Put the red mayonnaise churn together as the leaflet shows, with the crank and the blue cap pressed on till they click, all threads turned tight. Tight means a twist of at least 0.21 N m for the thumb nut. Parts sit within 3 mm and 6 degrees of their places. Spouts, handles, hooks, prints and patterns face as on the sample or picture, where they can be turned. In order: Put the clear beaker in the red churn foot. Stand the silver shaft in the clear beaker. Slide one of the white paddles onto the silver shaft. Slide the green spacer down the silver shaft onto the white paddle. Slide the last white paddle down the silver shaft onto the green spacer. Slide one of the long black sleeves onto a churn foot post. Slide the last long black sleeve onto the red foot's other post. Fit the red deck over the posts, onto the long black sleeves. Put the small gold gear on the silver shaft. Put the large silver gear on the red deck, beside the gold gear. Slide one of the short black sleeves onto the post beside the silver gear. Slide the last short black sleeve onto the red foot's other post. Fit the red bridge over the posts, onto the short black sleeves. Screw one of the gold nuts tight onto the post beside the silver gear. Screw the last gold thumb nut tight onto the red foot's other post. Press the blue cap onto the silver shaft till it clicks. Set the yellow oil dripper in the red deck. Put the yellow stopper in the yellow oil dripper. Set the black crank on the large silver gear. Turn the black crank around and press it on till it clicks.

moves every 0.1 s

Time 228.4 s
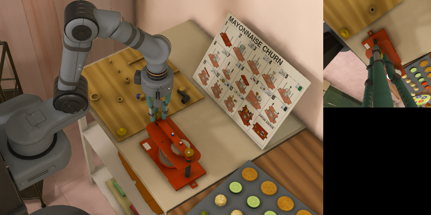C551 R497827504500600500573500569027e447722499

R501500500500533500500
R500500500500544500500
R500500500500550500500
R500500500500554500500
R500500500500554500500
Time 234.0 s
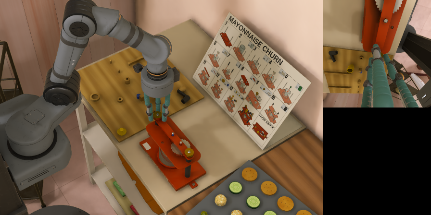C551 R497827504501600499506499400035e445724505

R500500500500446501500e501500499
R500500500500446500500
R500500501500446500500
R500500500500446500500
R501500500500446500500
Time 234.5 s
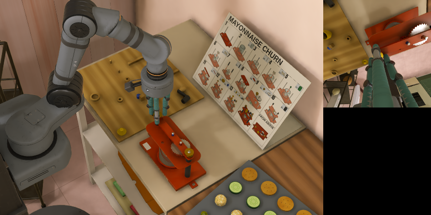C551 R497827504501600500588499452035e446723503

R500500500500446501500
R500500500500446500500
R500500500500446500500
R500500500500447500500
R500500500500453500500
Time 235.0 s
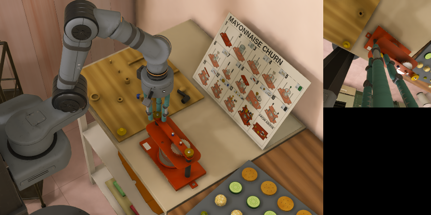C551 R497827504500600500588500547035e447722500

R500500500500461500500
R500500500500477500500
hold
hold
hold
R500500500500500500484
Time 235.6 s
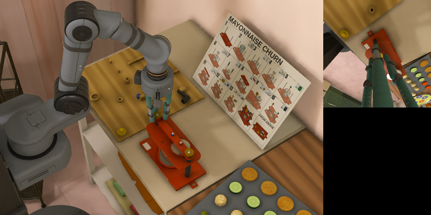C551 R497827504501600500572500570035e447722498

hold
hold
R500500500
hold
hold
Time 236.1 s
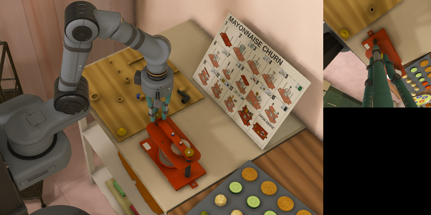C551 R497827504500600500571500570027e447722498

hold
hold
R500500500500515500500e499501506
R500500500500531500500
R500500500500542500500
R500500500500548500500
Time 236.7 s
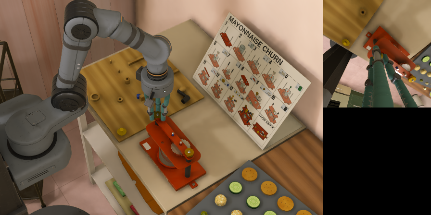C551 R497827504500600500593500537027e446722501

R500500500500551500500
R500500500500552500500
R500500500500552500500
R500500500500551500500
R500500500500551500500
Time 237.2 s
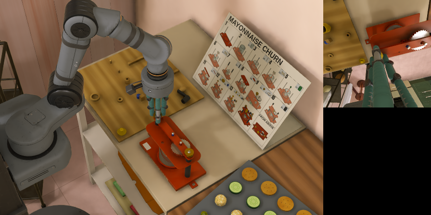C551 R497827504500600499584499446027e446723503

R500500500500551500500
R500500500500551500500
R500500500500551500500
R500500500500552500500
R500500500500552500500
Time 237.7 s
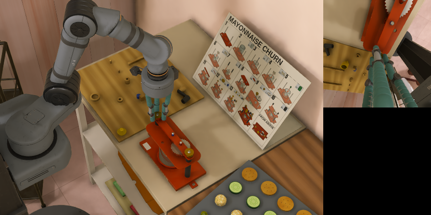C551 R497827504500600499504499400027e446724505

R500500500500551500500
R500500500500551500500
R500500501500551500500
R500500501500551500500
R500500501500551500500
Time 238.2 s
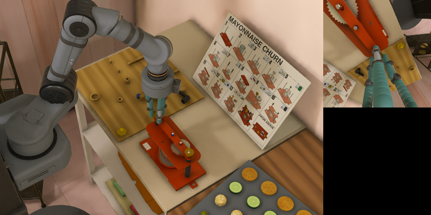C551 R497827504500600500421499439027e445725506

R500500501500552500500
R500500501500552500500
R500500501500552500500
R500500501500546500500
R501500500500539500500
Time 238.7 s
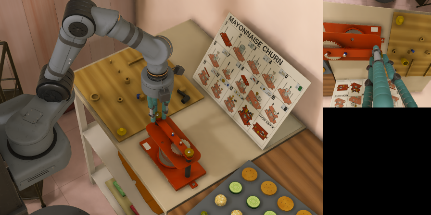C551 R497827504500600500403500523028e445726507

R500500500500526500500
hold
hold
hold
R499500500500508500500
